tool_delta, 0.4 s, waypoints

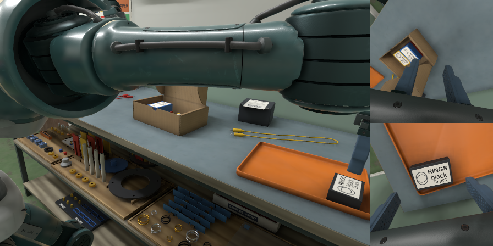R 348 202 408, -1 100 1, 63 0 77, 107. L -254 36 985, 27 94 -21, 2 21 98, 40. Base. Camera 307, 1 34 94, 100 -4 0

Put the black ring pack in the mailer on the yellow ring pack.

R500502565499500500500 L500500500 B500500500
